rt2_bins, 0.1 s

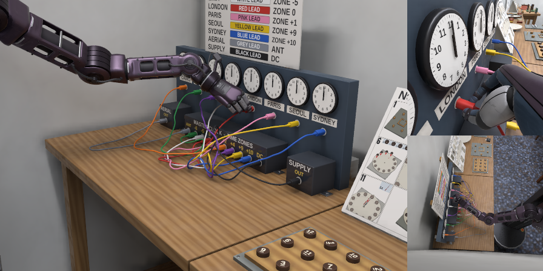R 67 -812 138, 19 -63 -75, -96 -29 1, 2, tips 14 29 104, 13 49 105, 6 37 59, -8 34 53, -18 33 48. Base. Camera -1183 -295 492, 91 -28 -31, -30 -95 0

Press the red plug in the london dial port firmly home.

0 129 126 128 128 128 128 255 128 129 128 128 127 128 128 128 128 128 128 127 128 128 128 128 128 128
